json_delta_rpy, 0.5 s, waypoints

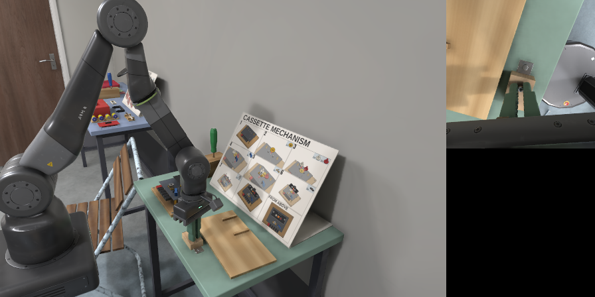R 433 -111 35, 0 0 -100, -91 -41 0, 8. Camera 165 -759 607, 44 80 -40, 88 -47 2

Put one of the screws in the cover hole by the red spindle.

{"arm": {"position": {"x": 3.9, "y": 7.7, "z": 57.3}, "rotation": {"roll": 0.0, "pitch": 0.0, "yaw": 3.0}, "grip": 0.00}}
